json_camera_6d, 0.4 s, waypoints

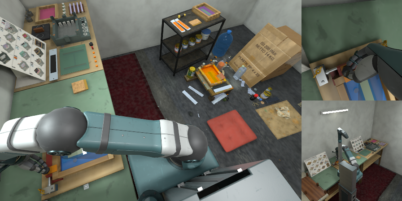R -480 305 625, 45 74 49, -60 -15 78, 14, tips 15 35 123, 23 63 125, 6 64 124. Base. Camera 766, 0 -50 -87
{"arm": {"position": [-0.480, 0.305, 0.625], "rotation": [-0.656, 0.653, -0.379, -0.604, -0.152, 0.783], "gripper": 0.014, "thumb": [0.015, 0.035, 0.123], "index": [0.023, 0.063, 0.125], "middle": [0.006, 0.064, 0.124]}, "base": [0.000, 0.000, 0.000]}

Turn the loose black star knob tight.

{"arm": {"position": [-0.473, 0.304, 0.627], "rotation": [-0.995, 0.086, -0.046, -0.076, -0.386, 0.920], "gripper": 0.010, "thumb": [0.016, 0.036, 0.123], "index": [0.023, 0.061, 0.124], "middle": [0.006, 0.061, 0.124]}, "base": [0.000, 0.000, 0.001]}
